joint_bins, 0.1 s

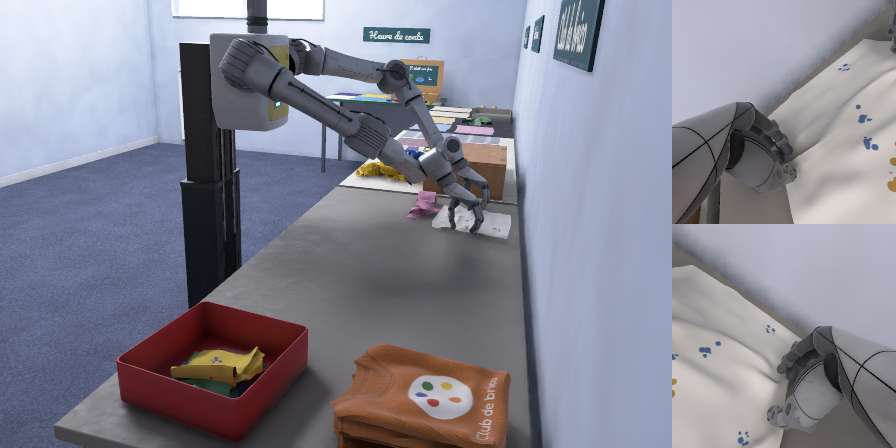R joints 65 11 -91 63 30 -65 100, 732 40 17, 1 0 -100, 97 -22 2, 45, tips 13 20 134, 25 81 136, 6 80 135, -12 82 131. L joints 76 41 -132 61 -5 -4 137, 773 262 16, 2 0 -100, -98 22 -2, 13, tips 17 -40 134, 25 -71 135, 6 -66 135, -12 -65 132. Torso joints 786. Base. Camera 619 -1670 586, -17 93 -33, 98 19 3

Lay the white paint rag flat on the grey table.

128 129 128 129 128 127 128 110 128 129 128 128 128 128 128 126 128 128 128 128 129 129 127 130 128 128 128 49 128 131 128 128 126 128 128 126 128 128 125 128 128 128 128 128
